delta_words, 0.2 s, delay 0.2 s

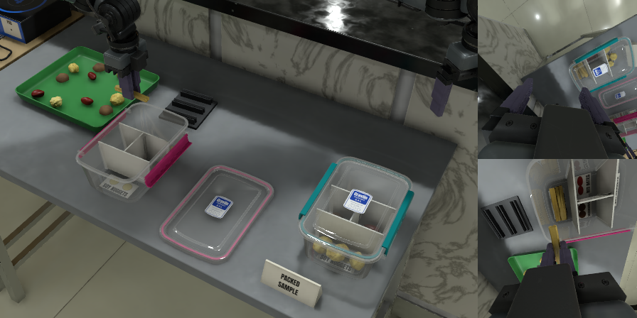R -246 839 1122, 0 100 0, -51 0 -86, 13. L 417 678 879, 0 100 0, -94 0 -34, 94. Base. Camera 1778, 0 69 73, 100 -1 0

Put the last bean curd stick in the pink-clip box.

R right 53 down 33 near 40 ccw 1 close 2 L right 0 B500500500
